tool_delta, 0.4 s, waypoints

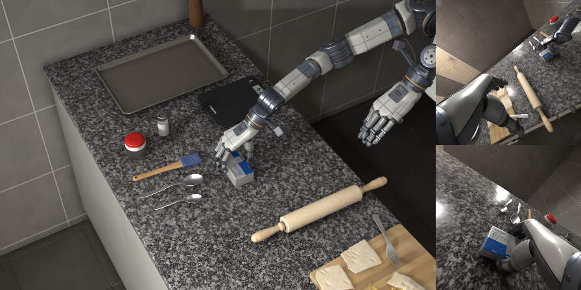R 39 1431 1249, -3 99 -12, -93 -8 -36, 56, tips 17 11 125, 21 82 126, 4 84 125, -13 86 122, -29 86 109. L 400 1177 1149, 0 100 0, 87 0 49, 96, tips 15 12 123, 21 -106 124, 4 -106 125, -13 -107 122, -28 -104 102. Camera 1461, -1 73 68, 100 1 0

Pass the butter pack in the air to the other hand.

R505498475503502500485t498522496i500490499m500492499r500498500l501497500 L507497503505504508482t500487501i500514501m500513500r500514500l500508504
